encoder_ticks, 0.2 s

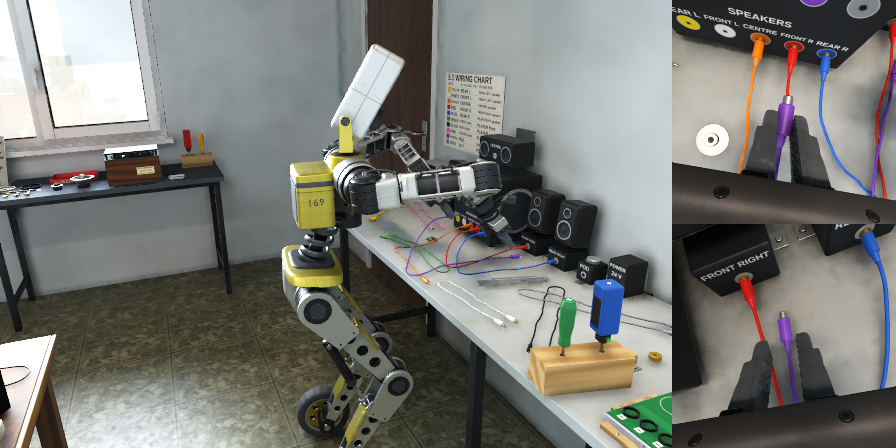R joints 97 13 -117 88 -121 59 90, 562 -25 59, 57 1 -82, 2 -100 0, 23. L joints 99 40 -107 131 -127 84 104, 424 134 121, 57 7 -82, 13 -99 0, 12. Torso joints 330. Base. Camera -253 -1503 698, 16 93 -33, 98 -18 -4
3151,2193,714,3051,673,2715,3073,23,3176,2506,833,3544,607,3004,3228,12,330,0,0,2048

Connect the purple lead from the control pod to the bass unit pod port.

3114,2181,706,2986,664,2668,3029,23,3176,2503,834,3542,608,3008,3234,0,330,0,0,2048
